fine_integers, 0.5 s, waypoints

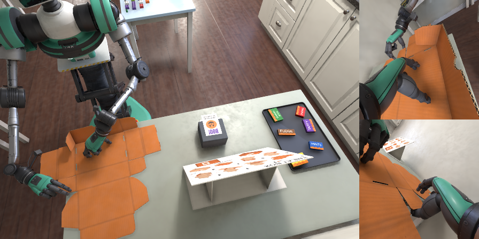R 690 -165 9, 40 48 -78, 49 61 62, 53, tips 15 13 124, 24 80 125, 6 81 125, -10 40 66, -21 39 60. L 535 4 16, 2 -2 -100, -34 94 -2, 93, tips 15 8 124, 24 -101 125, 6 -100 126, -10 -40 66, -21 -39 59. Base. Camera 1030 303 927, -50 11 -86, 28 96 -4
68992,-16495,851,9221,26133,9041,5269,1476,1276,12448,2362,8032,12541,592,8059,12494,-997,3979,6625,-2130,3918,5973,53550,364,1610,-5434,30780,-350,9312,1492,759,12432,2358,-10115,12527,641,-9992,12551,-976,-4028,6600,-2118,-3891,5934,0,0,0

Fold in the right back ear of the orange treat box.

68785,-15416,3847,8906,26138,8662,2780,1654,3257,12143,2261,7001,12442,592,7148,12294,-997,3980,6325,-2030,3918,5673,53428,444,421,-5428,30967,118,9600,1486,770,12417,2348,-10082,12531,642,-10682,12555,-985,-4043,6532,-2090,-3892,5938,1,-22,0
